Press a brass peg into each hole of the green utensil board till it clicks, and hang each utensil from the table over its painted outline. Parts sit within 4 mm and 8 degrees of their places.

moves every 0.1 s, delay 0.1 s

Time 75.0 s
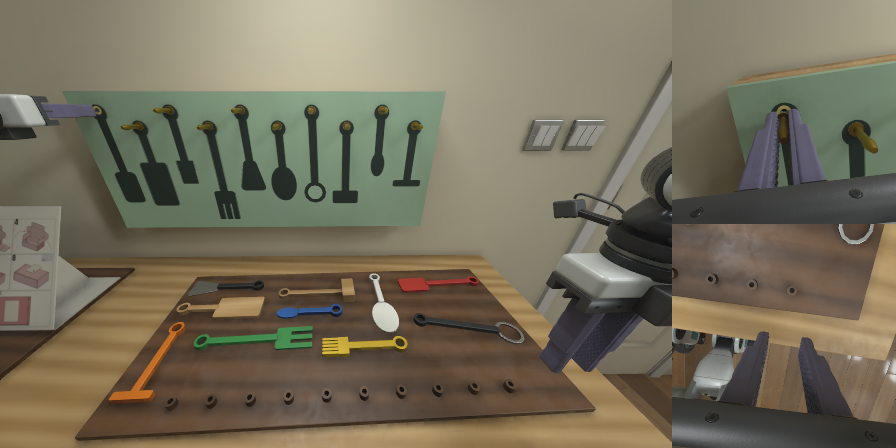C526 R584580295500600500600500503034e635533244 L359500394499500600600500501011e376527258 E499527

L502500506
L501500506
L500500506
L500500506
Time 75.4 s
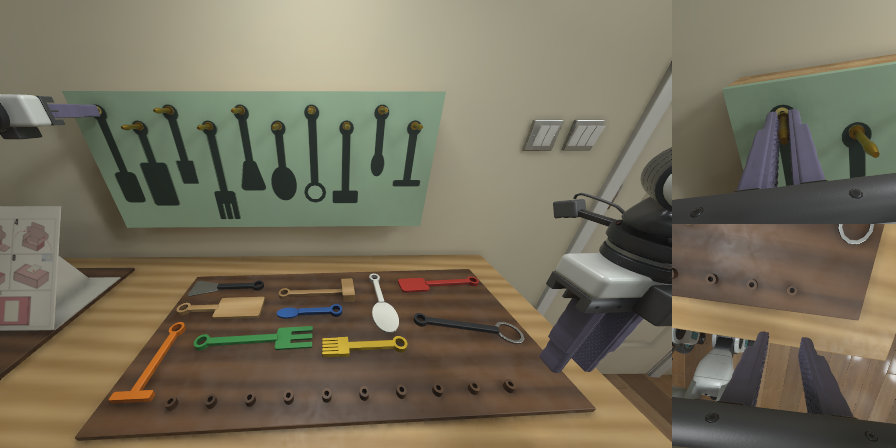C526 R584580295500600500600500503034e635533244 L359500396499500600600500501011e378527260 E499527

hold
hold
L500501508
L500501513
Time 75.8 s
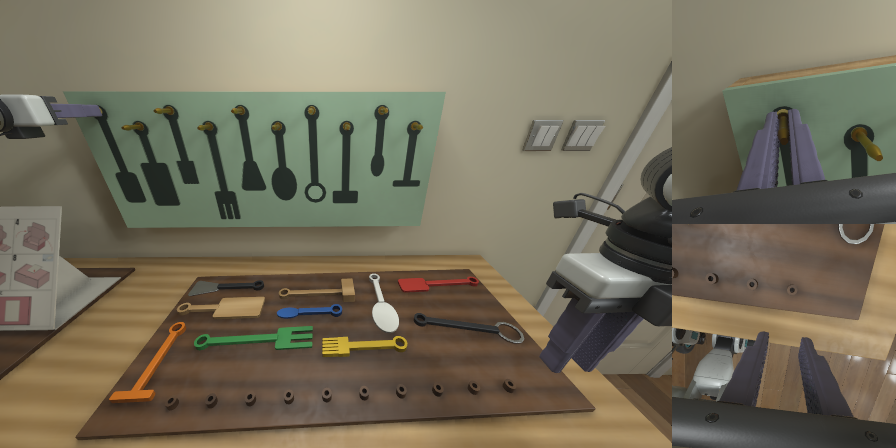C526 R584580296500600500600500503034e635533245 L359500397499500600600500501011e380527263 E499527

L501503514
L502505515
L502505515
L500503503
